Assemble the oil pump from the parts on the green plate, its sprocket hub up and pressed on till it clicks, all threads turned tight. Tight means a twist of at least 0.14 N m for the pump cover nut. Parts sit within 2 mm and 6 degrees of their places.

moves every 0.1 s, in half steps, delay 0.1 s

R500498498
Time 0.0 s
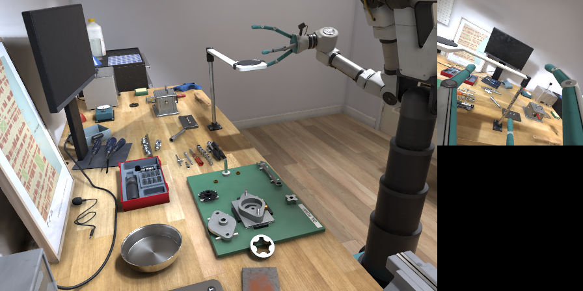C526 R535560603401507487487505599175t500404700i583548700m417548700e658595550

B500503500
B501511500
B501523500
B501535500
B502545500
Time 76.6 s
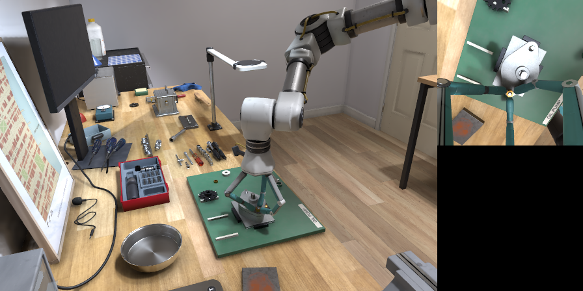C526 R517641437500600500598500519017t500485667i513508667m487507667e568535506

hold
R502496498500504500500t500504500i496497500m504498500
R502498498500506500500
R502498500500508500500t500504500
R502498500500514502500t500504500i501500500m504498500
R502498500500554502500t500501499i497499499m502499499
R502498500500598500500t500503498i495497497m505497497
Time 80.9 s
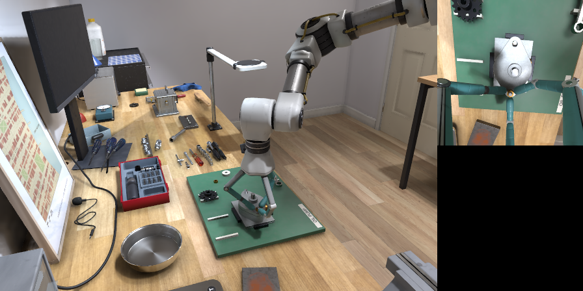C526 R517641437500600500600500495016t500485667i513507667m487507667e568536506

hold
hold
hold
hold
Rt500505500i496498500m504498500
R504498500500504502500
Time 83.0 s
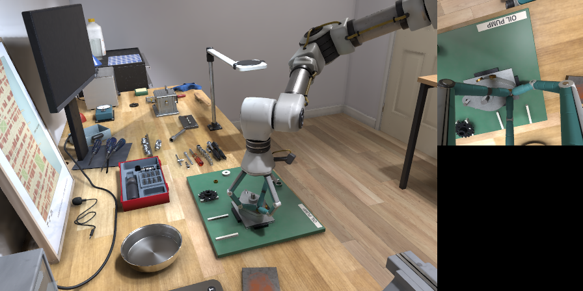C526 R517641437500600500444500417007t500492666i509505667m491504667e572543506

R502498498500644500500e510520499
R504498498500602500500
R504498498500556500500t500505497i492495495m509497495
hold
hold
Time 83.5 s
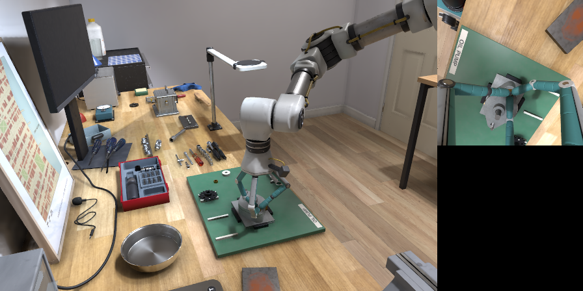C526 R517641437500600500402500481006t500492666i509505667m491505667e573547506

hold
hold
R502500498500494500500t500503499i496497498m505498498
R502500498500482500500t500500501i499500500m501500500
R502500498500442500500t500499500i501500500m499501500
R502500498500398500500t500498500i502501500m498501500
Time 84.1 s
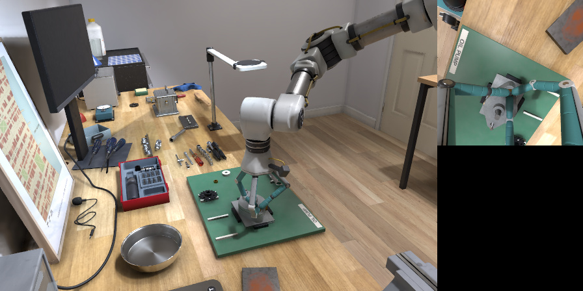C526 R517641436500600500403500476007t500492666i509506667m490504667e573547506

R502500500500366500500t500497500i503501500m498502500
R502500500500354502500t500496500i503502500m498502500e490476503
R502498500500350502500m498502500
R502498500500348502500m499500500
R502496500500348500500t500499501
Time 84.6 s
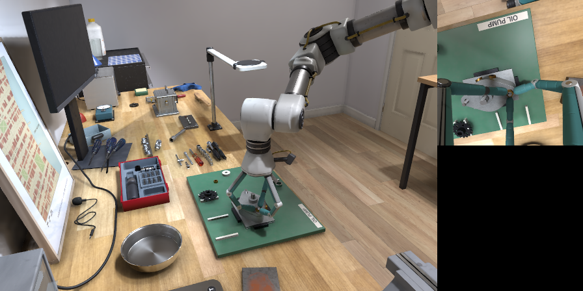C526 R517641436500600500465500406015t500487665i513507667m487507667e572543506

R502498500502348500500t500499501m500500501
R502496500502350500500t500499501e488474499
R502498500500350500500t500499501
R502496500500350500500t500499501
R504498500500348500500
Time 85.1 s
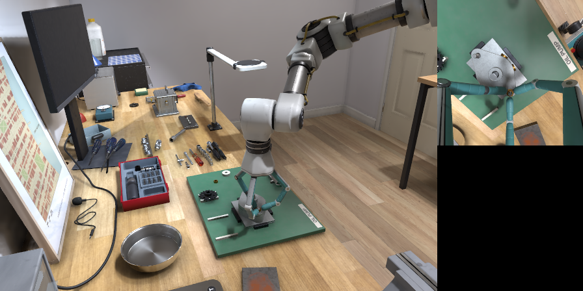C526 R517641436500600500568500427016t500486667i513508667m487507668e569539506

R502496498500348500500
R502496498500356500500
R502498500500398500500
hold
R504498500500482500500
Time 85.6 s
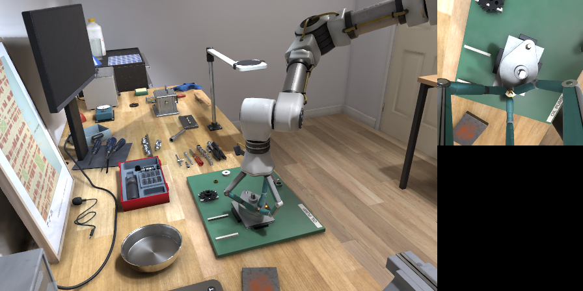C526 R517641436500600500599500514017t500485667i513508667m487507668e568536506

hold
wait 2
R502498498500502502500t500505500i496497500m505498499
R502498498500504502500
R502498500500506500500t500505500m505498500
R502496500500514500500t500501500i499500500m501500500
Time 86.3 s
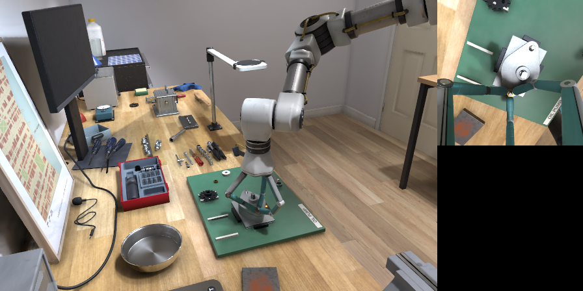C526 R517641436500600500599500517010t500489667i510506667m490506667e568536506

R502498500500554500500t500503498i496498498m503498498e500500500
R504498500500600500500t500503497i495497497m505497496
R504498500500634500500
R504498500500646500500t500502499m504497497
R502498500500650500500t500502499
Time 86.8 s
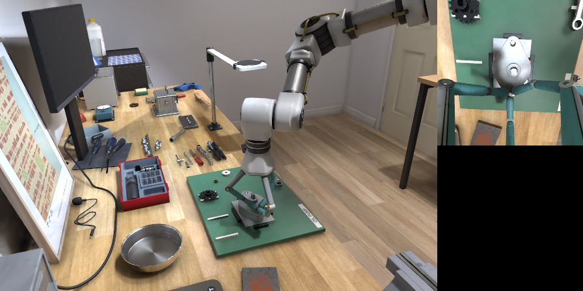C526 R517641436500600500596500471007t500491665i510505667m491505667e569536506

R502498498500650500500t500503499i495497497m506497497e508518501
R502498498500652500500i494497497
R502498500500652500500t500504498i494496496m507497496
R502498500500652500500i493496496m508496496
R502498500500650500500t500505498e510518501
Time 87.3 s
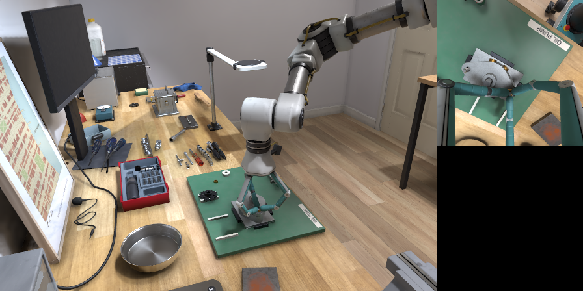C526 R517641436500600500517500401007t500492665i509505667m491505667e570541506

R502498500500650500500
R502498500500652500500
R502498498500652500500
R502498498500644500500e510520499
R502498498500602500500
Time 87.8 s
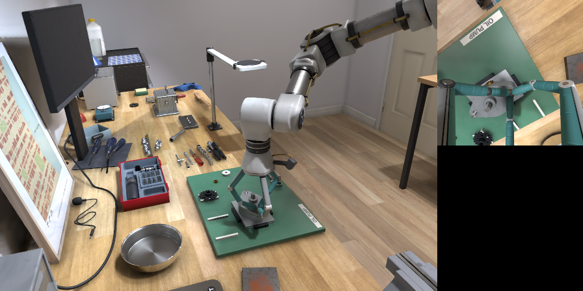C526 R517641437500600500420500441006t500492666i509506667m491505667e573545506

hold
R502498498500518500500t500503498i495496496m507497496
Rt500502499i496496497m506498497
hold
hold
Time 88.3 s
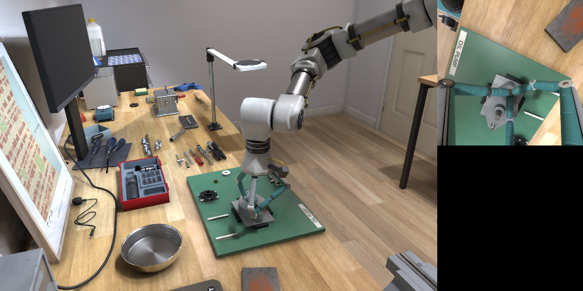C526 R517641437500600500402500482006t500491666i509505667m491505667e573547506

R504498500500496502500t500501500i498498499m503499499
R504500500500484502500t500500499i499500500m500499500
R504500500500442500500t500499500i501501500m499500500
R504500500500398500500t500498500i502501500m498501500
R502500498500366500500t500497500i503501500m498502500
R502498498500354500500t500497500i503501500m498502500e488476501
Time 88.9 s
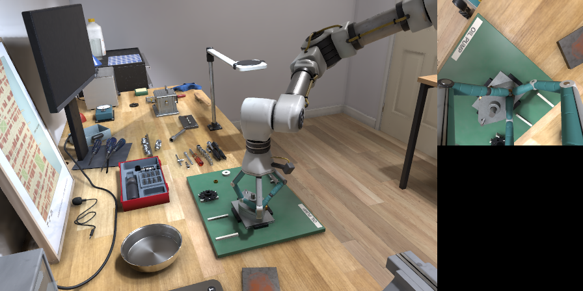C526 R517641437500600500415500447010t500490665i510506667m489505667e573546506

R502498498500350500500t500497501m498502500
R502496500500350500500
R502496500500350500500
R502496500500350502500t500499501e490478501
R502498500500348502500t500498501
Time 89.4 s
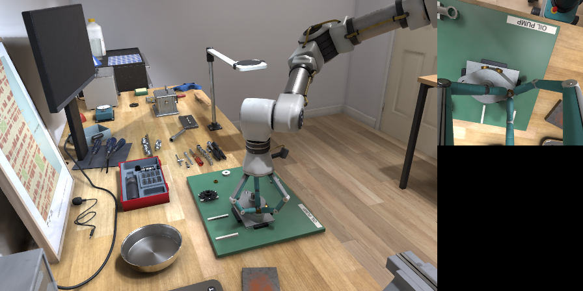C526 R517641436500600500508500400016t500487666i513507667m487507667e571542506

R502498498500348500500
R504498500502348500500
R502496498500348500500
R504496498500348500500e492480499
R502496500500358500500
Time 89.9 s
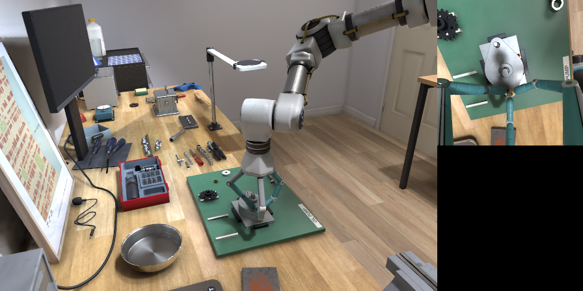C526 R517642436500600500593500463017t500485667i513507667m487507667e569538506

R502498500500398502500
hold
hold
R502496500500496500500
hold
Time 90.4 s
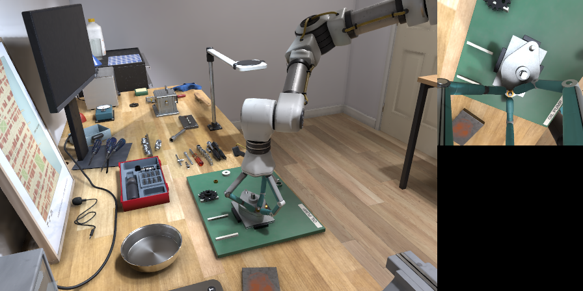C526 R517642436500600500598500518017t500485667i513507667m487507667e568535506

hold
hold
R504498498500502500500t500504500i496498500m504498500
R504498498500504500500
R504498498500506500500t500504500i496498500m504498500
R502496498500516500500t500504500i500500501m504498500
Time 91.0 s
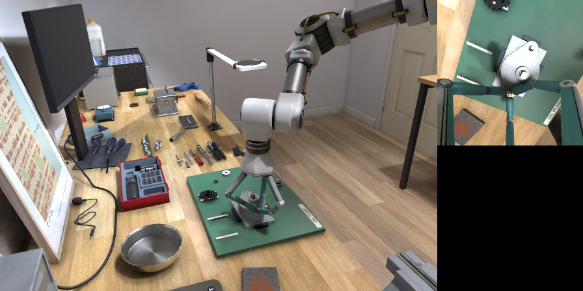C526 R517642437500600500599500517010t500489667i510506667m490506667e568535506

R502498500500554500500t500501499i498499499m502499499
R502498500500600500500t500503498i495497497m504498497e504508502
R504500500500632500500i494497496m504497497
R502498500500646500500
R502498500500650500500
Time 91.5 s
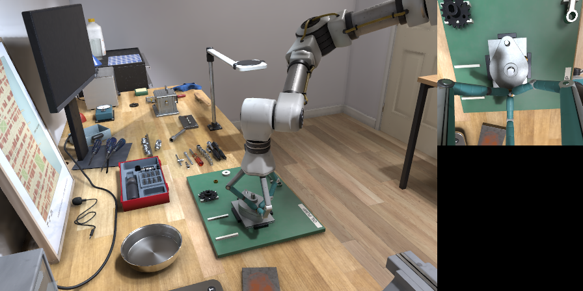C526 R517641436500600500592500461008t500491666i510505667m491505667e569536506

R502498500500652500500
R502498498500652500500t500502499i494497497m505498497e506516499
R502498498500652500500m506497497
R502498500500650500500t500503498i493496496m507497496
R502498500500650500500t500504498
